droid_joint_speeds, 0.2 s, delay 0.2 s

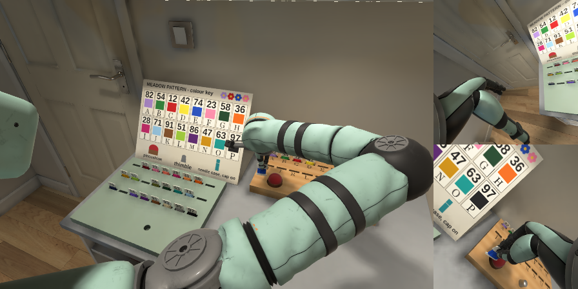R joints 84 106 -82 117 81 -70 99, 500 -458 117, 0 1 -100, 83 -56 -1, 0, tips 12 34 104, 19 41 105, 5 44 105. L joints 148 70 -95 121 -115 102 -122, 446 123 344, 0 0 -100, -98 -19 0, 81, tips 13 10 103, 18 -89 104, 3 -90 105. Torso joints 165. Base. Camera -72 -242 639, 80 -12 -59, -18 -98 -5

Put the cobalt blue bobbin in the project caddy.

[-0.16, -0.01, -0.02, -0.79, 0.34, 0.55, -1.04, 1.00, 0.000, 0.000, 0.000, 0.000, 0.000, 0.000, 0.000, 0.000, 0.000, 0.00, 0.00, 0.00, 0.00, 0.00, 0.00, 0.00, 0.00, 0.000, 0.000, 0.000, 0.000, 0.000, 0.000, 0.000, 0.000, 0.000, 0.000, 0.000, 0.000, 0.00]
